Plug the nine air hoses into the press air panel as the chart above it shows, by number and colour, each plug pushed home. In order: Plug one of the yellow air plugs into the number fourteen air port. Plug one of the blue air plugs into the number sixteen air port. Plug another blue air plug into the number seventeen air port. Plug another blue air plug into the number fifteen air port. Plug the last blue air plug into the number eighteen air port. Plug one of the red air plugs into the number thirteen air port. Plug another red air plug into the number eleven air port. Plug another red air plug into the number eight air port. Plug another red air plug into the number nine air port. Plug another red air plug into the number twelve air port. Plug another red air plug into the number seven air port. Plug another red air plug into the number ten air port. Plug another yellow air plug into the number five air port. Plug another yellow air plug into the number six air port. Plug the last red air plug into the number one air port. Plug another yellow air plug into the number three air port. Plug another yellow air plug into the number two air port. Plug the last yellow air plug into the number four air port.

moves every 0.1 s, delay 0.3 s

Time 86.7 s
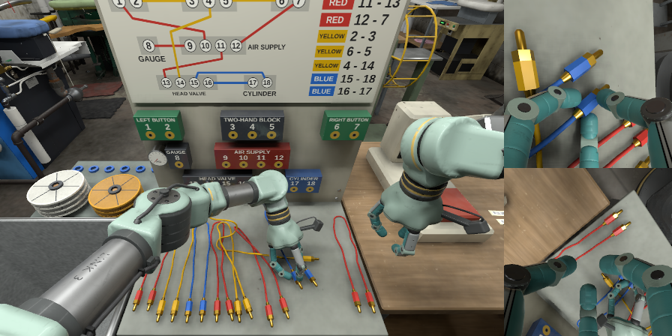C540 R573610322512599505407513467027t500479646i519511647m482511646e627554286 L528660328527581448537441428017t500517647i515493647m485493647e461588316 E500540

Lt500492495i486506493m514506493
Lt500493496i487506494
Li487506494
Lt500493496i486506493m514506493
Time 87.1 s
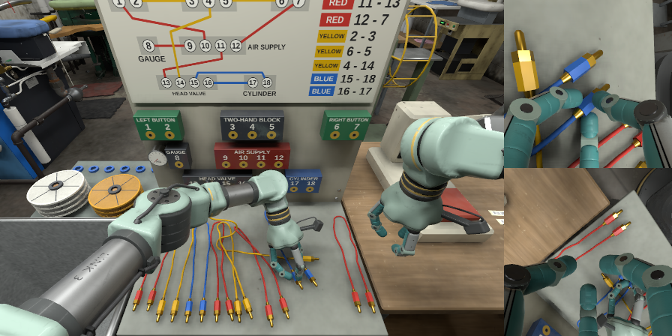C540 R573610322512599505407513467027t500479646i519511647m482511646e627554286 L528660328527581448537441428014t500513647i514493646m486494646e461588316 E500540

Lt500492496i485506492m515506492
L499497498t500491495i484506491m517506491
L498493498t500490496i483507491m518507491
L498488498t500490495i482507490m519507490
L498482499i480508489m520508489
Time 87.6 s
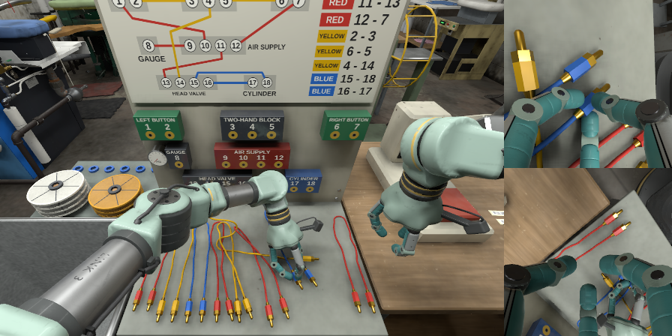C540 R573610322512599505407513467027t500479646i519511647m482511646e627554286 L528660328527581448537441428012t500513645i513495646m486495646e461588316 E500540

L499482499i478508487m521508487
L499486499m522508487
Lt500494497i483506490m517506490
hold
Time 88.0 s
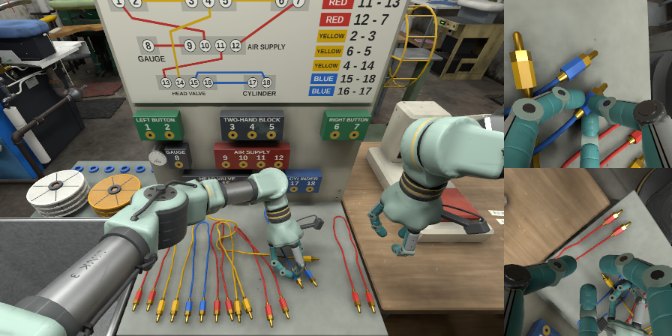C540 R573610322512599505407513467027t500479646i519511647m482511646e627554285 L528657328527581448537441428003t500506642i511498645m489497645e459587316 E500540

hold
L499498498
hold
hold
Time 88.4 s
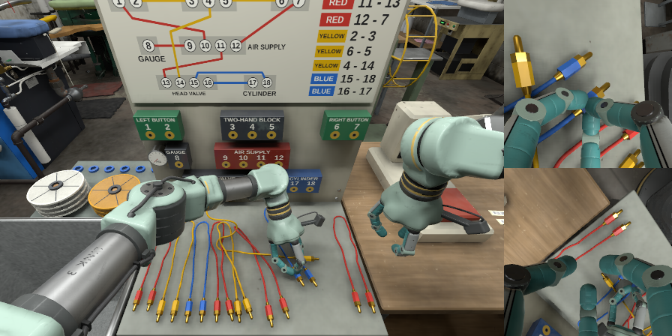C540 R573610322512599505407513467027t500479646i519511647m482511646e627554285 L528655328527581448537441428002t500505642i511498645m489498645e459585317 E500540

L496492501504505497500i482506489m518507489
L492485505509512494500t500494497i481507489
L486476511518525489500
L480470516525536485500
L476467519530546483500t500494496
L474468521533551483500
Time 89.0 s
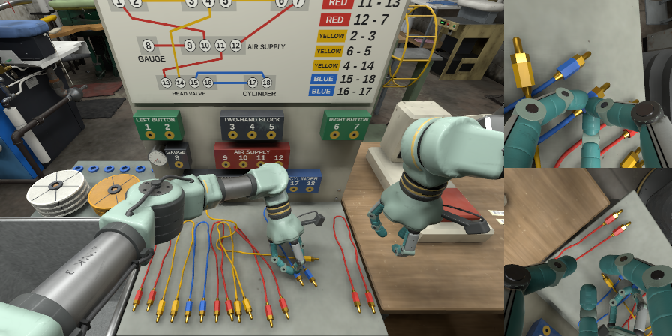C540 R573610321512599505407513467027t500479646i519511647m482511646e627554285 L528653328527582449533442425002t500505642i511498645m489498645e457584318 E500540

L474469521534555484500
L475471521534558487500
L475473521533560490500
L476476520533561494500
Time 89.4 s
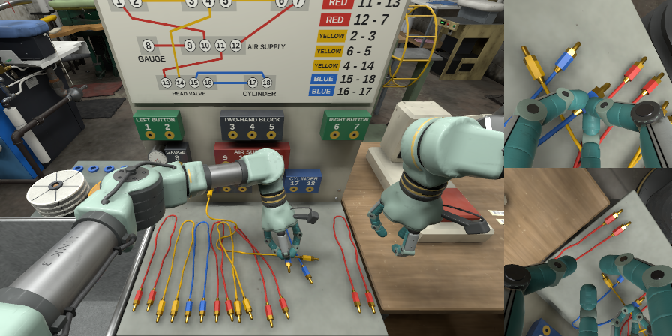C540 R573610321512599505407513467027t500479646i519511647m482511646e627554285 L522645334522590463489465407002t500505642i511498645m489498645e448578320 E500540

L476479520532562497500
L476482519531563501500
L477485518530562505500
L478488516529561508500
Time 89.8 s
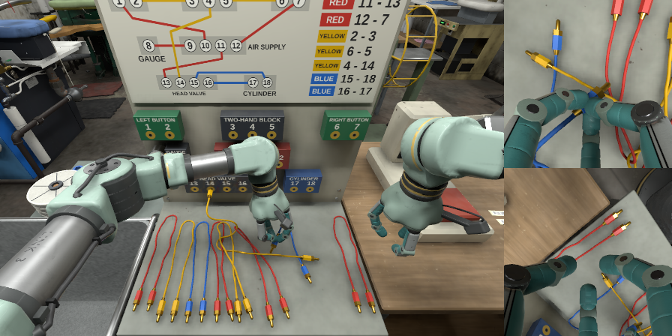C540 R573610322512599505407513467027t500479646i519511647m482511646e627554285 L514637342518597484433501426002t500505642i511498645m489498645e440575321 E500540

L479490515528561512500
L479492515528561515500
L480495515527561519500
L480498514526561522500
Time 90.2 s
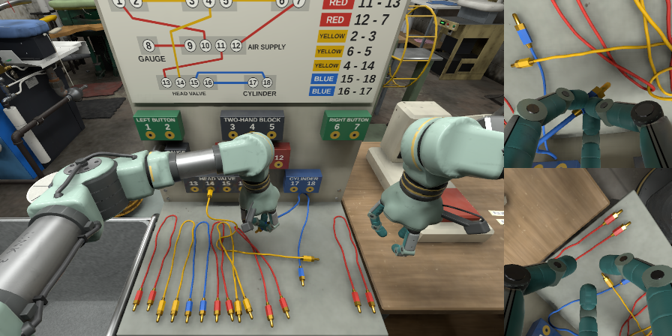C540 R573610322512599505407513467027t500479646i519511647m482511646e627554285 L507632348513599507402514485002t500505642i511498645m489498645e433575320 E500540

L481501513525560526500
L481503513524559529500
L482505512523556532500
L484508512521551532500
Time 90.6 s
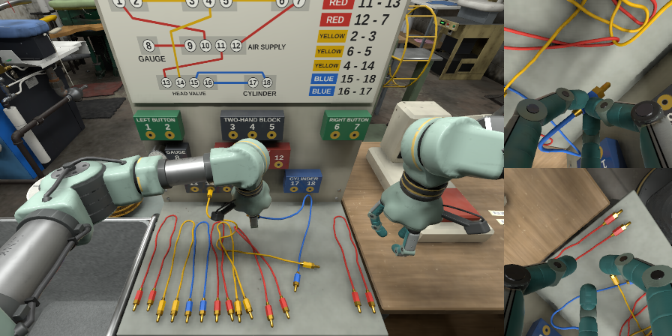C540 R573610322512599505407513467027t500479646i519511647m482511646e628554285 L501631354507595529413492549002t500505642i511498645m489498645e429576319 E500540

L486509516518543529500
L490510520514533524500
L493509523509521516500
L496507522505512509500
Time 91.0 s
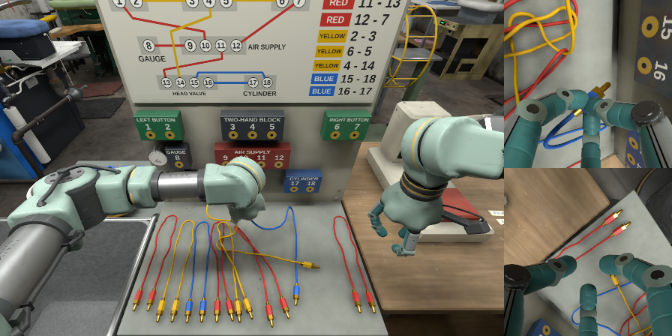C540 R573610322512599505407513467027t500479646i519511647m482511646e628554285 L496632359502587549463455581002t500505642i511498645m489498645e425578318 E500540

L498504516
hold
hold
L499498499501500499500
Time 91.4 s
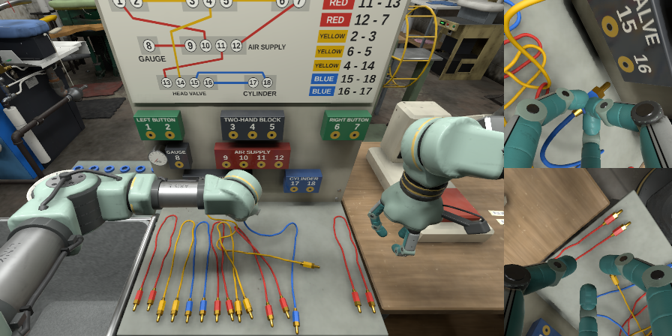C540 R573610322512599505407513467027t500479646i519511647m482511646e628554285 L493635366500581559499441581002t500505642i511498645m489498645e425580317 E500540

hold
hold
hold
L499499505500497500500
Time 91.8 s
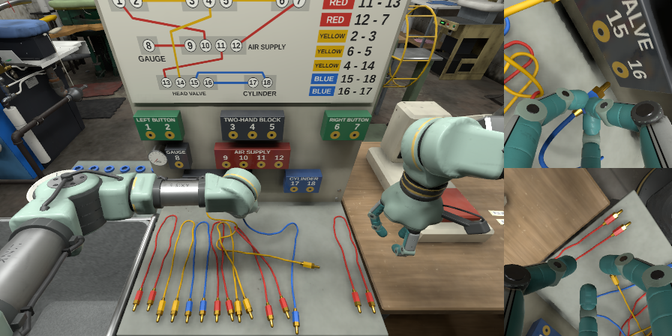C540 R573610322512599505407513467027t500479646i519511647m482511646e628554285 L493636368500580560501440580002t500505642i511498645m489498645e425580317 E500540

L499499511500494500500
L500499515
L500499516
L499498515
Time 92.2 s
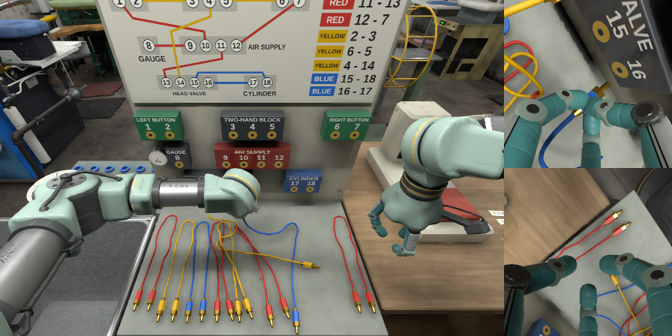C540 R573610322512599505407513467027t500479646i519511647m482511646e628554285 L493636369500580560500440580002t500505642i511498645m489498645e425580317 E500540

L498498515
L498497514
L498498512
L498497510
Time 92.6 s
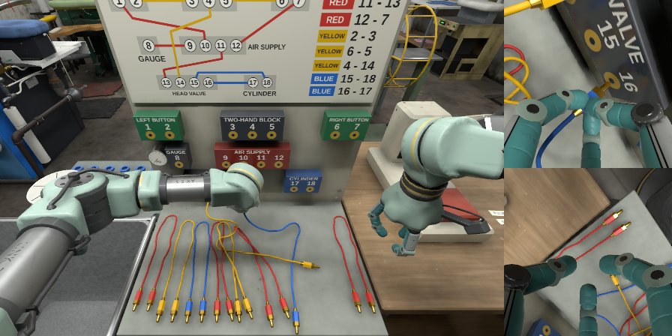C540 R573610322512599505407513467027t500479646i519511647m482511646e627554285 L493636374497580560496440580002t500505642i511498645m489498645e428580318 E500540

hold
hold
hold
hold
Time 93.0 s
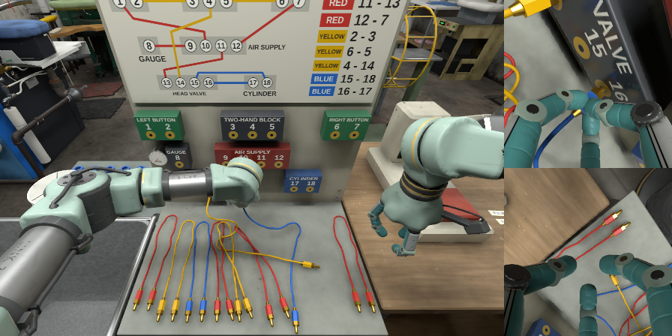C540 R573610322512599505407513467027t500479646i519511647m482511646e628554286 L493636377498580560496440580002t500504641i511497645m489497645e429580319 E500540

L497498503
L497498503505500500500t500489493i473512479m527513480
L496497502511500500500t500485489i469515473m532515473
L495498501518501500500t500485489i468515472
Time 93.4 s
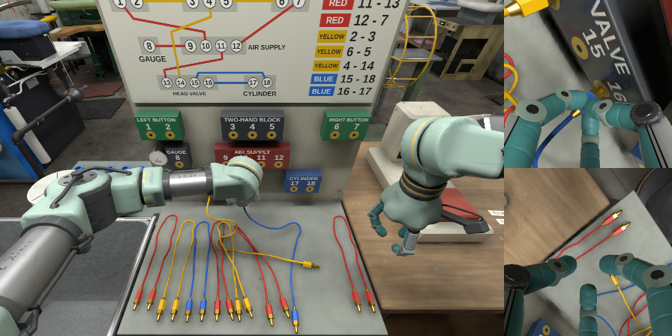C540 R573610322512599505407513467027t500479646i519511647m482511646e627554286 L493636378498580560496440580002t500504641i511497646m489497645e429580319 E500540

L495498501524501500500t500487491m532516472
L496498502527502500500
L497497504527502500500
L497496507522501500500
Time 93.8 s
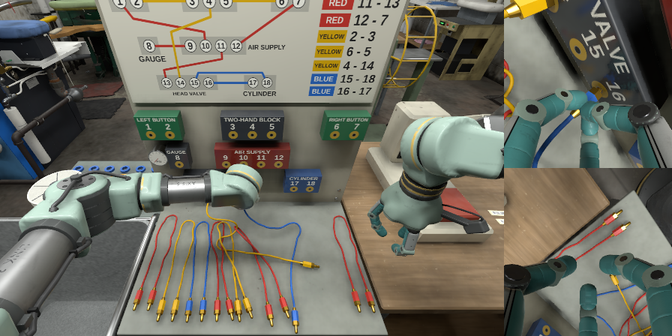C540 R573610322512599505407513467027t500479646i519511647m482511646e627554286 L493636378498576565497435576000t500500639i511497646m489496645e428581318 E500540

L497495511
L497494513507500500500
L497494514501500500500
L497493512499499500500
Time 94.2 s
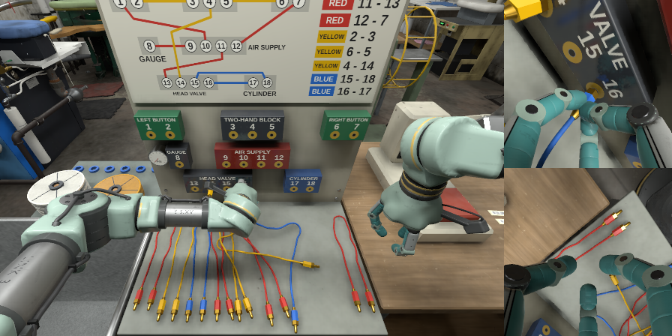C540 R573610322512599505407513467027t500479646i519511647m482511646e627554286 L493636378500556583498417556000t500499638i511496646m489495646e426589316 E500540

L496493512
L496494512500499500500
hold
hold
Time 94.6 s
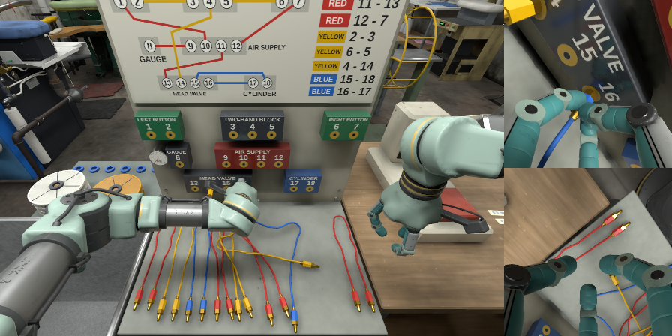C540 R573610322512599505407513467027t500479646i519511647m482511646e627554287 L493636380500556583498417556002t500498638i511495646m489495646e426589316 E500540

hold
hold
R487499502499492500500 L497497503t500495496i470516475m529517475
R473501504497483501500 L499499497t500506503i483508488m516509488
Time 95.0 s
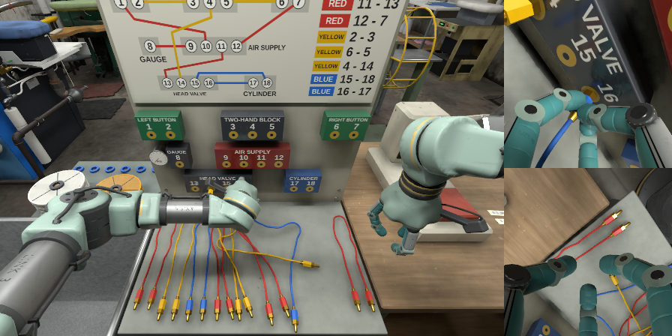C540 R573610323512599505407513467027t500479646i519511647m482511646e627554287 L493636380500558581498419558003t500497637i511495646m489494646e426588317 E500540

R455507508495470502500 L499499495t500520508i501498498m499499498
R443516510494462503500 L499498495t500523509i507493501m492494501
R438529510494459504500e460538539 L499496491t500520507i508492501m491493502
R438543510495459504500e455552536 L498495484t500508502i508493502
R442556511496461504500e456564528 L496488473499499499500t500502501i503497501m497498501
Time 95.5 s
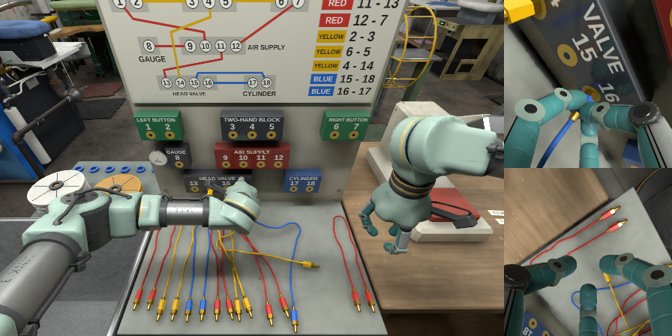C540 R569610323512599505410512458027t500479646i519511647m482511646e624555291 L493636380500557582498418557000t500500638i511496646m489495645e426589316 E500540

R446565512497464504500e457571519 L491481461497497497500i500500501
R452570512498468504500 L480473451492492493500i499501500m501500500
R457571511498472504500 L467467444487488488500
R465563509499477503500 L452461440482482484500e459487490
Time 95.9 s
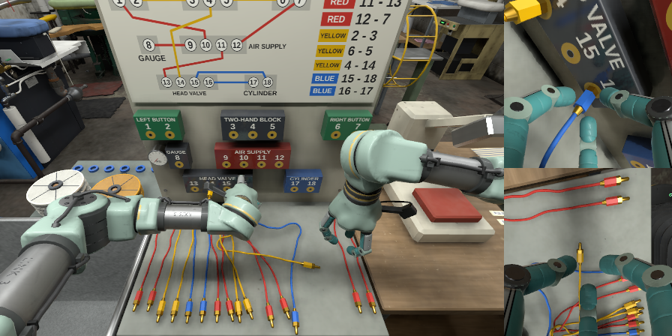C540 R549621326506600501439505421027t500479646i519511647m482511646e611567301 L493635375500556583498417556029t500522646i520488647m481489646e425589314 E500540

R473551507500482503500 L441459437478477481500e452471491
R484533504 L433459437475472480500
R492517502501494501500 L428461438473468481500
L424465442471464482500
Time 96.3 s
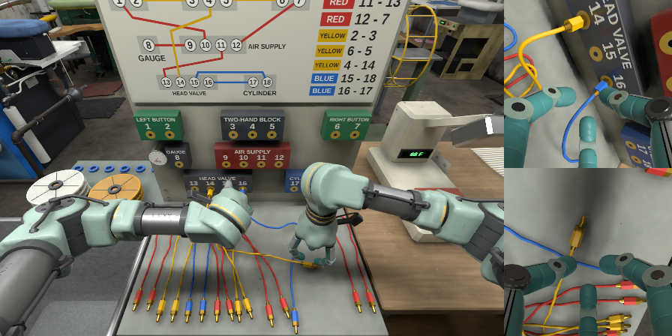C540 R535643330502600499467500406027t500479646i519511647m482511646e599588304 L485627360498565576483425564028t500521647i519489647m481489646e416589311 E500540

L422469445470461484500
L418475451469457487500
R500499499 L417480456469455489500
L423486465471457493500
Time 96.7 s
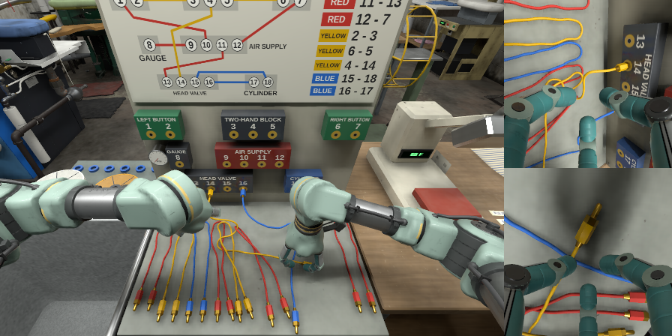C540 R531651332500600499477499403027t500479646i519511647m482511646e595595303 L465616341494583555450450570027t500521647i519489647m481489646e399574308 E500540

L435491473475463495500
L457495483483475497500
hold
L492498496496494500500
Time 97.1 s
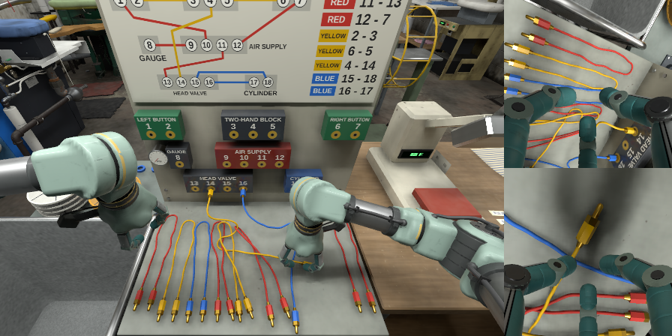C540 R531651332500600500477500403027t500479646i519511647m482511646e595595303 L439610327488597522417478551027t500521647i519489647m481489646e380559294 E500540

hold
hold
hold
hold
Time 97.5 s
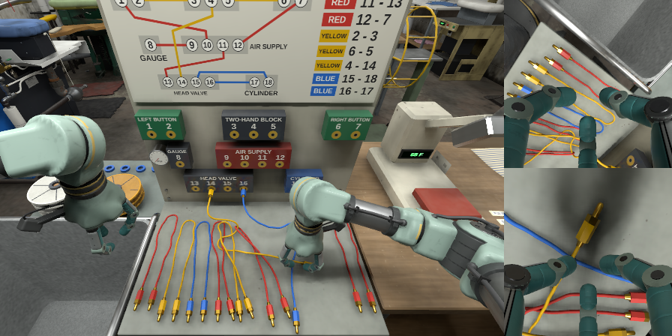C540 R531651332501600500477500403027t500479646i519511647m482511646e595595303 L429609323488599505407487535027t500521647i519489647m481489646e374555287 E500540

hold
L502498499
hold
R502499499
hold
